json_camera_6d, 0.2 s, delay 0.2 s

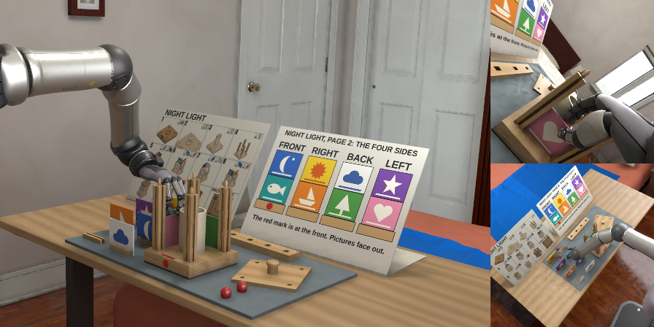R -155 104 1546, 23 97 -6, 72 -21 -66, 16, tips 12 25 105, 20 54 106, 6 54 106, -9 34 50. Base. Camera 526, 4 -98 -20
{"arm": {"position": [-0.155, 0.104, 1.546], "rotation": [0.654, -0.111, 0.748, 0.720, -0.212, -0.661], "gripper": 0.016, "thumb": [0.012, 0.025, 0.105], "index": [0.020, 0.054, 0.106], "middle": [0.006, 0.054, 0.106], "ring": [-0.009, 0.034, 0.050]}, "base": [0.000, 0.000, 0.000]}

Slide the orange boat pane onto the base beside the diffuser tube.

{"arm": {"position": [-0.155, 0.042, 1.536], "rotation": [0.547, -0.130, 0.827, 0.804, -0.192, -0.562], "gripper": 0.021, "thumb": [0.012, 0.023, 0.105], "index": [0.020, 0.056, 0.106], "middle": [0.006, 0.057, 0.106], "ring": [-0.009, 0.034, 0.055]}, "base": [0.000, 0.000, 0.000]}
